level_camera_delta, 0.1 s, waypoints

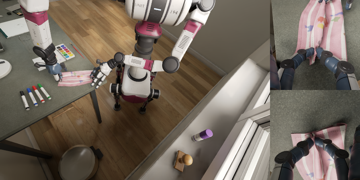R -383 698 509, 0 100 0, -19 0 98, 0, tips 0 -10 145, 23 84 143, 0 6 148, -23 77 145. L -193 702 553, -78 55 -29, -33 2 94, 0, tips 0 10 146, 23 -89 140, 0 -7 147, -23 -88 141. Camera 718, 12 83 55, 99 -15 0

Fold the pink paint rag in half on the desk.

R501502496502500501502t500491499i500513491m500509498r500518490 L501502496504501501501t500509498i500488491m500492498r500491493
